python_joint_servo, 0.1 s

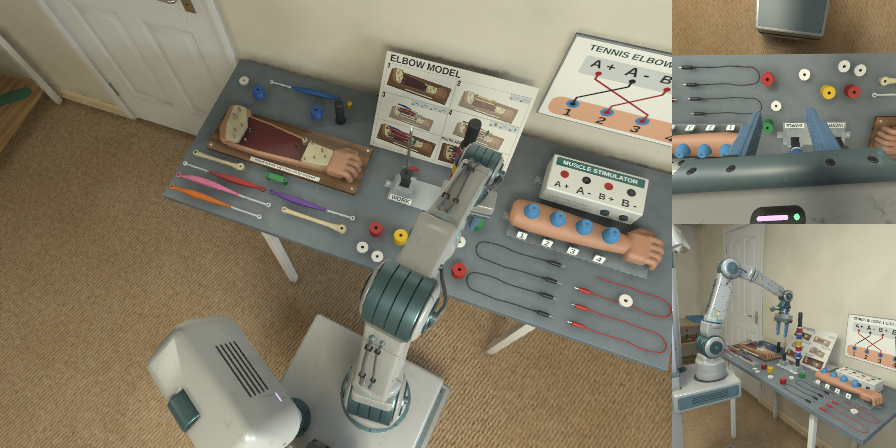R joints -11 11 -13 106 1 69 -14, 475 -5 297, -9 -2 -100, -19 98 0, 52. Torso joints 506. Base. Camera 1 -33 1324, 31 25 -92, 47 -88 -8
arm.servo_j([-0.200, 0.186, -0.232, 1.856, 0.026, 1.197, -0.236])
arm.gripper.move(0.052)
torso.move(0.506)
base.move(0.000, 0.000, 0.000)

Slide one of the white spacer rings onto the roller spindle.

arm.servo_j([-0.142, 0.260, -0.238, 1.804, -0.009, 1.237, -0.433])
